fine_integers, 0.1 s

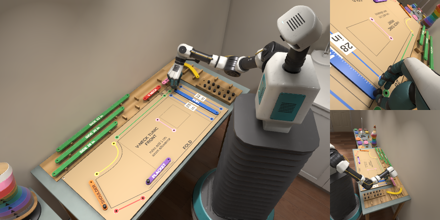R 470 -376 46, 1 3 -100, 35 94 3, 16, tips 15 31 124, 24 62 125, 7 63 125, -10 43 56, -22 41 51. Base. Camera 338 890 1248, 10 -66 -75, -99 -16 0
47005,-37634,4642,5605,30879,521,1622,1550,3116,12399,2381,6188,12514,671,6289,12538,-990,4313,5598,-2160,4131,5136,0,0,0

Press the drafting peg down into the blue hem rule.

47216,-38940,4964,5603,30881,542,1870,1557,3056,12399,2371,6305,12505,668,6379,12534,-990,4263,5948,-2160,4031,5486,-5,0,0
